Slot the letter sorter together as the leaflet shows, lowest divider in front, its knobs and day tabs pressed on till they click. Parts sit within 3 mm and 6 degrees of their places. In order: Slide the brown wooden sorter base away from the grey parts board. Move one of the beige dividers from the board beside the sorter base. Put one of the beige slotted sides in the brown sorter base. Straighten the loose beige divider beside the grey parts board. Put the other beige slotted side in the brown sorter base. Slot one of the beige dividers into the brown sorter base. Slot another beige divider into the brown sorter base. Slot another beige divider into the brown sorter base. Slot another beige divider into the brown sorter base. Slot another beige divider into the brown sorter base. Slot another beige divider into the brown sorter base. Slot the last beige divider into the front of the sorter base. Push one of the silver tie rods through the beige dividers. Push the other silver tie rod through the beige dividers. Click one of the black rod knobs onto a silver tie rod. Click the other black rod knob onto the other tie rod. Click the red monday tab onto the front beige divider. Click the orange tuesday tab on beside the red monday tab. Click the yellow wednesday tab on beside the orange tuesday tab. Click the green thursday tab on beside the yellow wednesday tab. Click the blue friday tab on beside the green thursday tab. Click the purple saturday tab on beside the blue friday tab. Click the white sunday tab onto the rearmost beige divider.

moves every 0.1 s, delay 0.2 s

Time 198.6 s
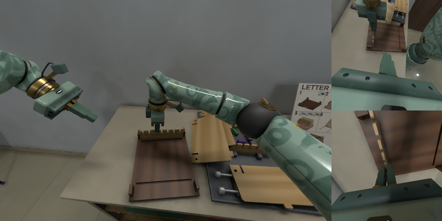C538 R491597337493600499506499400005e558548303 L442563320570571494491500400000e370539261 E500539

R500501500500500499500
R501503500500500497500
R500504500
R500503499
R499503499
R498502499
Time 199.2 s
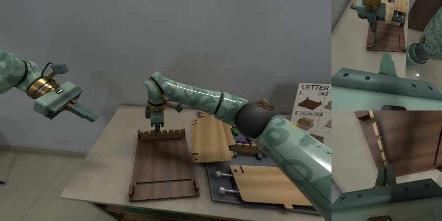C538 R491598337496600499506499400005e556548303 L442563320570571494491500400000e370539261 E500539

R499502499500500502500
R501503499500500503500
R502504500
R501503500500501501500
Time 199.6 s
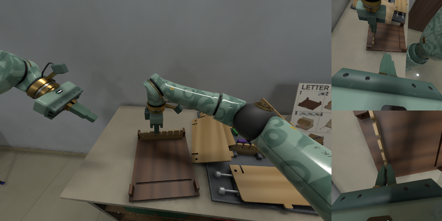C538 R491599337495600499506499400005e556549303 L442563320571571494491500400000e370539261 E500539

hold
R500501499
hold
hold
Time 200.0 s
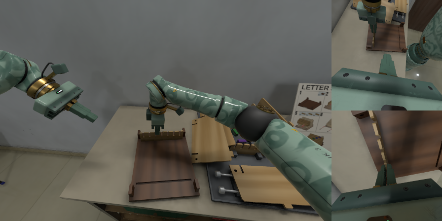C538 R491601337493600499506499400005e558551303 L442563320570571494491500400000e370539261 E500539

R500499500
hold
hold
hold
R500500499500500500519
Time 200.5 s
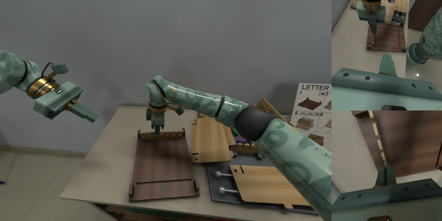C538 R491601337493600499506499400005e558550303 L442563320570571494491500400000e370539261 E500539

hold
hold
hold
R501497500
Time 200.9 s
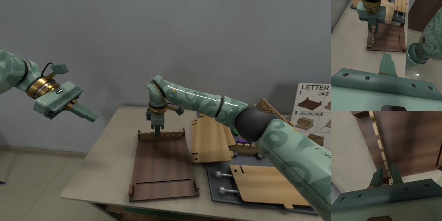C538 R491601337493600499506499400024e558551303 L442563320570571494491500400000e370539261 E500539

R501491499
R504483498501499500500
R511475495504496499500
R522472492507492499508
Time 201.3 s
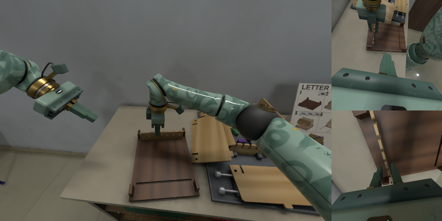C538 R491599337493600499506499400024e558550303 L442563320570571494491500400000e370539261 E500539

R536478489511487498500
R545488486513484498500
R548495485515483498500e558500488
R548498484515482499500
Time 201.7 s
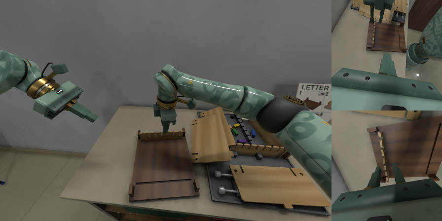C538 R502589333494599510520511403032e569544303 L442563320571571494491500400000e370539261 E500539

R547499484515481500500
R548499484515481501500
R547499483515481502500
R546498483515481503500
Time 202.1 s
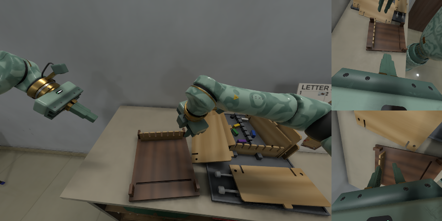C538 R521588327489595531543532416032e594544296 L442563320571571494491500400000e370539261 E500539

R545498483515480504500
R544498483514481505500
R544498483513481507500
R544499482512480508500
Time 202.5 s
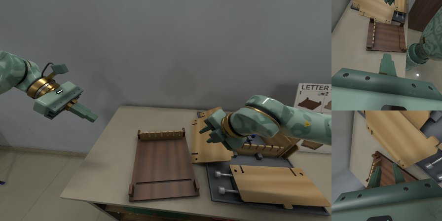C538 R540587320474585546562551440032e620547276 L442563320571571494491500400000e370539261 E500539

R543500481512479508500
R540504482512480509500
R536512485511483509500
R529518490509487507500
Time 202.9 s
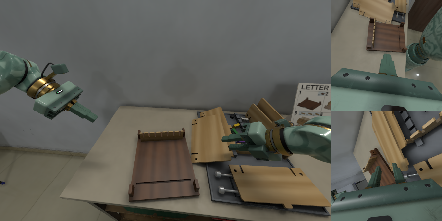C538 R558587313451573548569566470032e637544242 L442563320571571494491500400000e370540261 E500539

R517518495505493504500
R505514498
R500507499
hold
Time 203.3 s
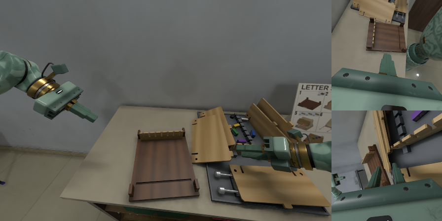C538 R568594309438563547566574488032e639538225 L442563320570571494491500400000e370539261 E500539

hold
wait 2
R496502502
R493504505500500499500
R490506507
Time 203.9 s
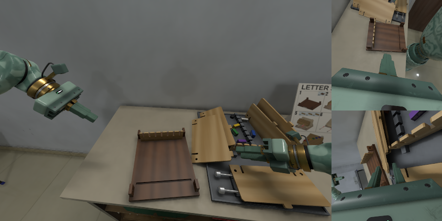C538 R568595309438563547566574487032e639538225 L442563320570571494491500400000e370539261 E500539

R490507507500500499500
R490508506
R491508506
R492508506
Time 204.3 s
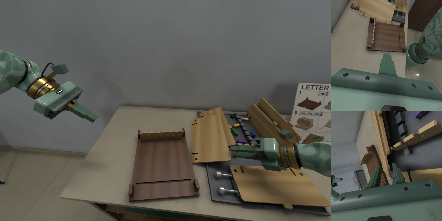C538 R565598311439564547567573487032e639541230 L442563320570571494491500400000e370539261 E500539

R492507505500500499483
R493504504
R493500503500500500500
R493496503
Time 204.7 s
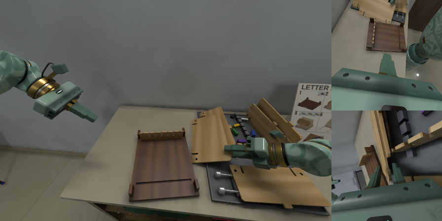C538 R561601314439564546567573487027e638544235 L442563320570571494491500400000e370539261 E500539

R493494502
R495493501
R495492500
R495492500
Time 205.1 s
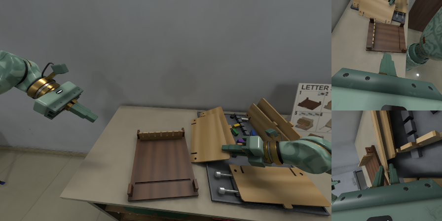C538 R558600315439564546567573487015e638545238 L442563320570571494491500400000e370539261 E500539

R494492500
R494492501
R495492501
R496493500
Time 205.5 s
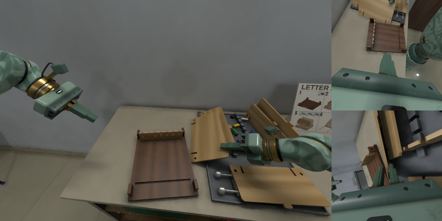C538 R556597316439564546567573487015e638545239 L442563320570571494491500400000e370539261 E500539

R496494500
hold
hold
hold
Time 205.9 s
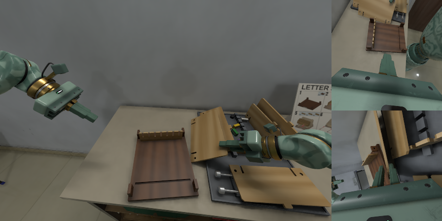C538 R554595316439564546567573487015e637546240 L442563320570571494491500400000e370539261 E500539

R500500500500500500485
hold
R500499499
hold
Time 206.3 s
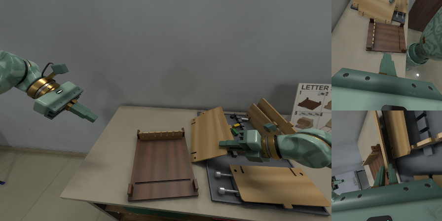C538 R554594316439564546567573488006e637546240 L442563320570571494491500400000e370539261 E500539

hold
hold
R498496500499499496500
R496492501498499492500
R494488502498499488500
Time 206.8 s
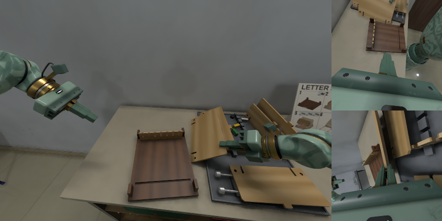C538 R554594316439564547567573488006e637546240 L442563320570571494491500400000e370539261 E500539

R492487502498499487500
R491487503498498487500
R490488502499498487500
R489490502499498487500e486497533
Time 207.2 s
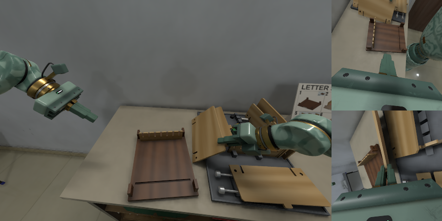C538 R551590317451576543579560486006e636546247 L442563320570571494491500400000e370539261 E500539

R488491502499499487500e485493534
R489492502500499486500
R489493502500498486500
R489494501499498487500
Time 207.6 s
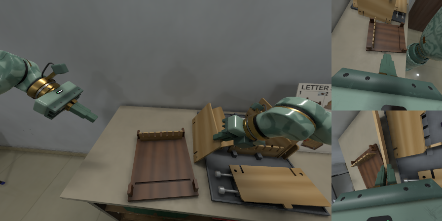C538 R547586318466585540589543486006e630545261 L442563320570571494491500400000e370539261 E500539

R488494502499498487500
R488495502499498487500
R488496501499498487500
R489497501499499487500
